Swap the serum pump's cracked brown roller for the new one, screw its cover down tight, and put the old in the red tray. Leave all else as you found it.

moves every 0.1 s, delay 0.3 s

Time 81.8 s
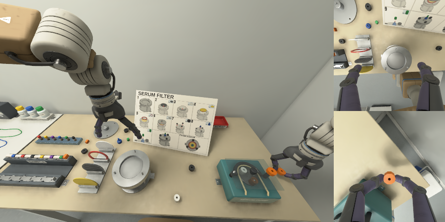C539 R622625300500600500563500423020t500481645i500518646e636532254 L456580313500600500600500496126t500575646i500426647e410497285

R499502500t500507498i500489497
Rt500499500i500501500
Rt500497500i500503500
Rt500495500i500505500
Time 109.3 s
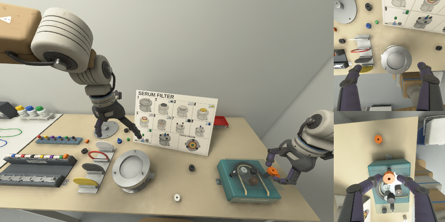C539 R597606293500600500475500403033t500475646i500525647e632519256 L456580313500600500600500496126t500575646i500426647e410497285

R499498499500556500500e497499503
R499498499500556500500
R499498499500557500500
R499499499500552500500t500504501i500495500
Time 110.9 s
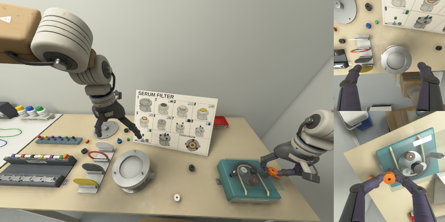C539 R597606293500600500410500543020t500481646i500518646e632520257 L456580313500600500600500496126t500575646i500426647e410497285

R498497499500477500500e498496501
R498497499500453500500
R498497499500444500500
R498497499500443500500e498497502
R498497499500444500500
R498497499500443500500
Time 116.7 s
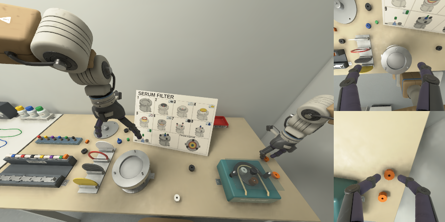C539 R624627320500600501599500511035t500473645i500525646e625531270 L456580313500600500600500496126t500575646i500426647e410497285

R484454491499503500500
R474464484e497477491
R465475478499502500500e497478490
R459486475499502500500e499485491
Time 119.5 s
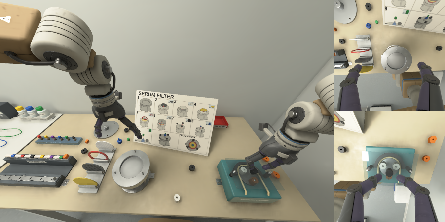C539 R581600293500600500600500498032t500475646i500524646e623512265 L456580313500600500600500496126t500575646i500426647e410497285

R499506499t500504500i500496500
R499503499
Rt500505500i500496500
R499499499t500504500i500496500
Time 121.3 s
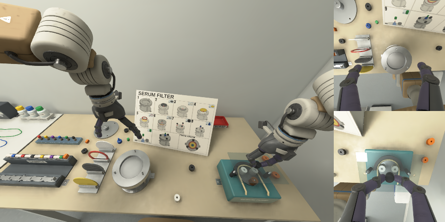C539 R582598297500600500600500497015t500485645i500516646e622512266 L456580313500600500600500496126t500575646i500426647e410497285

R509504546e476502523
R509511543e475509525
R507523535e479517524
R505533525
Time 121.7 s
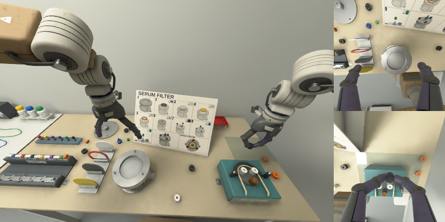C539 R586597317500600499600500497015t500485645i500516646e615511273 L456580313500600500600500496126t500575646i500426647e410497285

R503539514501499500500
R501543505e498532512
R500540500e500531509
R500534499
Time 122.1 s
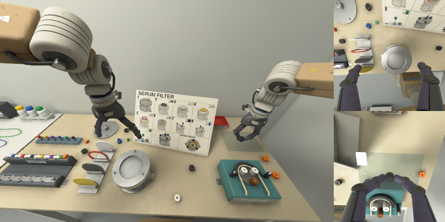C539 R589608331500600499600500497015t500485645i500516646e607517282 L456580313500600500600500496126t500575646i500426647e410497285

R499527498
R499520498
R499512499
R499506499t500515493i500477490
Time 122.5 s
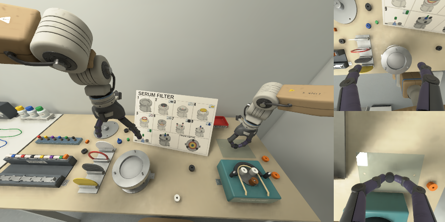C539 R589626332500600499600500498015t500485645i500516646e606529286 L456580313500600500600500496126t500575646i500426647e410497285

R499502498t500505498i500492497
R499500498t500499500i500501500
Rt500497500i500503500
R500499499t500495500i500505500
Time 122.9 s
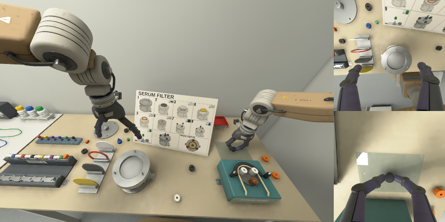C539 R589631332500600500600500498016t500484645i500517646e606533287 L456580313500600500600500496126t500575646i500426647e410497285

Rt500492500i500507500
Ri500505500
Rt500497500
R499497498
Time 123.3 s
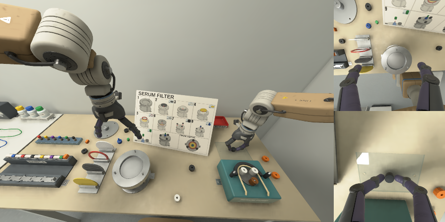C539 R589631332500600500600500498024t500480646i500521646e606534287 L456580313500600500600500496126t500575646i500426647e410497285

R499491498500501500500
R500482499500504500500
R500470499500520500500
R499460497500538500500
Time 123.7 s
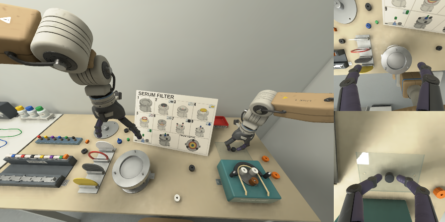C539 R589631332500600500600500498033t500475646i500524646e606533287 L456580313500600500600500496126t500575646i500426647e410497285

R497456494500547500500
R495456488499549500500e503478492
R492463479499548500500e504474489
R489471470499549500500e507474485
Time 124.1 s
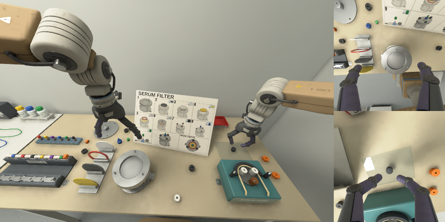C539 R589617331500600501592501460033t500475646i500524646e608528285 L456580313500600500600500496126t500575646i500426647e410497285

R486482462499549500500e510483485
R484491457499549500500e511489486
R483497457499548500500e510495489
R483500458499549500500e508496491
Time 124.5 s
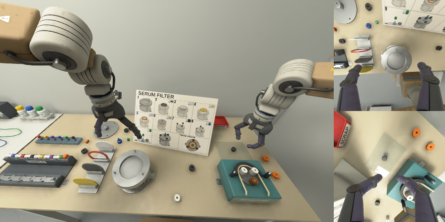C539 R585603322500600501542501409033t500475646i500524646e612517278 L456580313500600500600500496126t500575646i500426647e410497285

R486502463499548501500e504496493
R488505469499547501500e503498496
R492507481499537501500e501504501
R497507492499523500500
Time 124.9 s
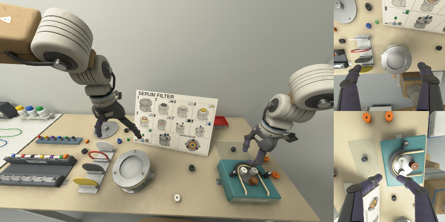C539 R579602304500600501472501404033t500475646i500524646e617514272 L456580313500600500600500496126t500575646i500426647e410497285

R499504497499512500500
hold
hold
R498502497
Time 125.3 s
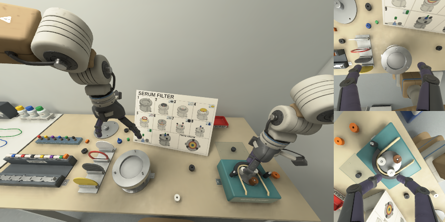C539 R577605298500600500431501427033t500475646i500524646e618514272 L456580313500600500600500496126t500575646i500426647e410497285

R497507495500499500500
R497512495
R498515497
R499512498
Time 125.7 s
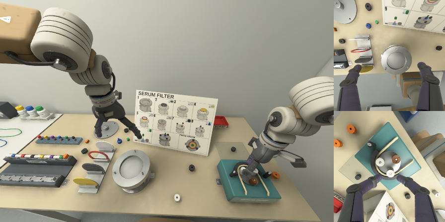C539 R576606297500600500430500428033t500475646i500524646e618515272 L456580313500600500600500496126t500575646i500426647e410497285

R499507499t500504500i500496500
R499504499
Rt500504500
Rt500504500i500496500
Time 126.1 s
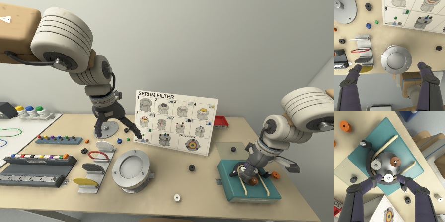C539 R576612296500600500431500428032t500475646i500524646e618518274 L456580313500600500600500496126t500575646i500426647e410497285

Rt500504500
Rt500504500i500496500
Rt500499500i500496500
hold
Rt500501500i500501500
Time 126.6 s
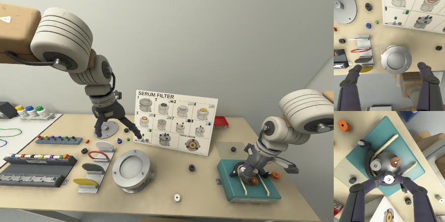C539 R576613296500600500431500428022t500481646i500519646e618519274 L456580313500600500600500496126t500575646i500426647e410497285

Rt500510497i500490497
R500498499t500518493i500479490
R499492499t500522490i500471485
R499484499
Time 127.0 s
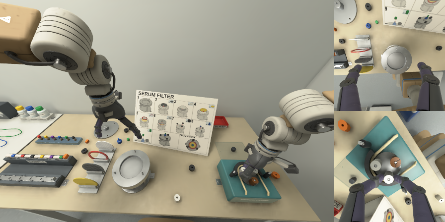C539 R576613296500600500431500428020t500480646i500517646e618519274 L456580313500600500600500496126t500575646i500426647e410497285

R500476500500502500500i500472486
R502473505500504500500
R508479518500507500500
R515487532500510500500e494495503
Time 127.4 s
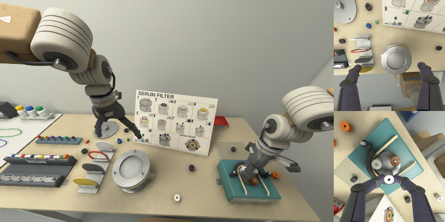C539 R576610296500600500431500428015t500483645i500515645e618517273 L456580313500600500600500496126t500575646i500426647e410497285

R520494541500511500500e489498509
R521497545501511500500
R522499547503512499500
R522499547506512499500
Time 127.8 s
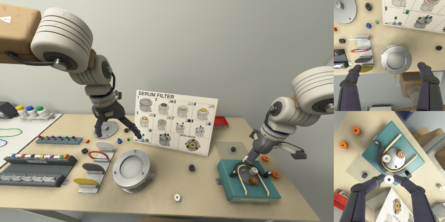C539 R579602304499600500424499435015t500484645i500515645e618514272 L456580313500600500600500496126t500575646i500426647e410497285

R521499546512512499500
R520499545518511499500
R517499546520511499500
R513500548520511500500
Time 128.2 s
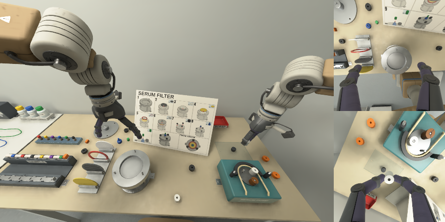C539 R589601325499600503414501450015t500484645i500515645e613515277 L456580313500600500600500496126t500575646i500426647e410497285

R506499549519511501500e495510508
R501499550518511502500e490511512
R492499550517511503500e484514517
R485500550517511504500e480517519
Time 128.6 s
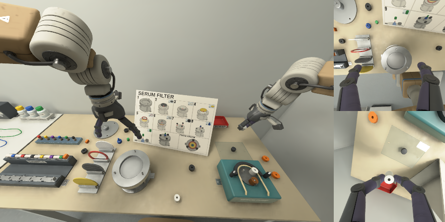C539 R596601346502596528407512466015t500484645i500515645e614519278 L456580313500600500600500496126t500575646i500426647e410497285

R480503547515510504500
R477508544514510505500
R479519535512510506500
R484530527510509506500
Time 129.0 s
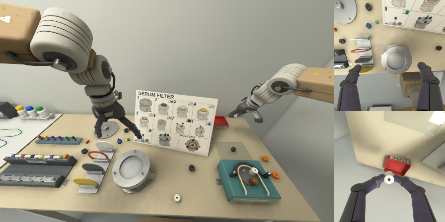C539 R594601368504587549402513485015t500484645i500515645e608524284 L456580313500600500600500496126t500575646i500426647e410497285

R490532516507509506500
R495528506505509506500
R497520500503506505500
R498512498501503503500
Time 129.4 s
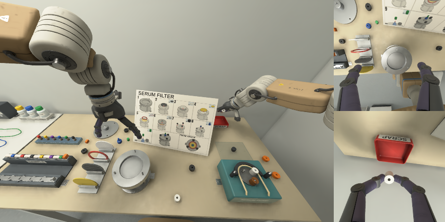C539 R587609384505579561400507500015t500484645i500515645e598535291 L456580313500600500600500496126t500575646i500426647e410497285

R499505498
hold
hold
hold
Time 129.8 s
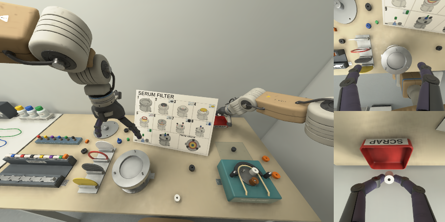C539 R585619386506577564400500510015t500484645i500515645e596543292 L456580313500600500600500496126t500575646i500426647e410497285

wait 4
R501501495501501501500
R503505492
R504512492
R503517494
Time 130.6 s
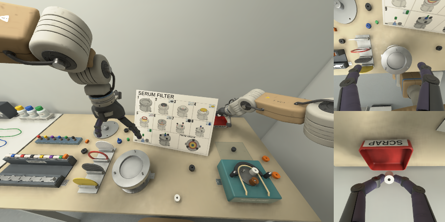C539 R585619386506577564400499510015t500484645i500515645e596543292 L456580313500600500600500496126t500575646i500426647e410497285

R501517496
R499514497
R499509498
R499504498t500516493i500478490
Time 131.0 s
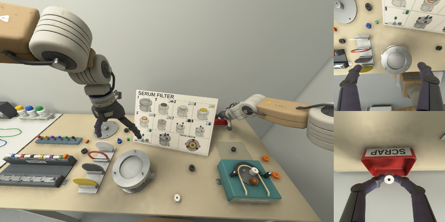C539 R587624384506576564401498511015t500484645i500515645e598546291 L456580313500600500600500496126t500575646i500426647e410497285

R500501498t500505498i500492497
R500500498t500499500i500501500
Rt500497500i500503500
Rt500496500i500504500
